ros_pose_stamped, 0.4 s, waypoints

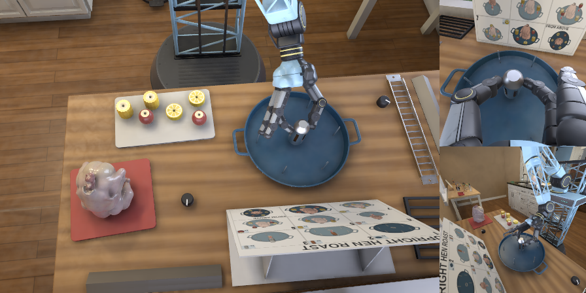R 691 209 83, 81 12 -57, 15 -99 -1, 37, tips 0 -31 175, 30 103 174, 0 29 178, -30 102 174. Camera 1119 -74 949, -40 6 -92, 8 100 3
pose: {position: {x: 0.6913, y: 0.2093, z: 0.0829}, orientation: {x: -0.885, y: -0.063, z: -0.460, w: 0.036}}
gripper: {position: 0.0375}
thumb: {thumb_x: 0.0000, thumb_y: -0.0313, thumb_z: 0.1753}
index: {index_x: 0.0303, index_y: 0.1025, index_z: 0.1737}
middle: {middle_x: 0.0000, middle_y: 0.0294, middle_z: 0.1777}
ring: {ring_x: -0.0303, ring_y: 0.1024, ring_z: 0.1737}

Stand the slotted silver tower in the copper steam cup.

pose: {position: {x: 0.6909, y: 0.2093, z: 0.0767}, orientation: {x: -0.885, y: -0.064, z: -0.460, w: 0.037}}
gripper: {position: 0.0228}
thumb: {thumb_x: 0.0000, thumb_y: -0.0225, thumb_z: 0.1731}
index: {index_x: 0.0303, index_y: 0.1091, index_z: 0.1690}
middle: {middle_x: 0.0000, middle_y: 0.0157, middle_z: 0.1742}
ring: {ring_x: -0.0303, ring_y: 0.1091, ring_z: 0.1690}
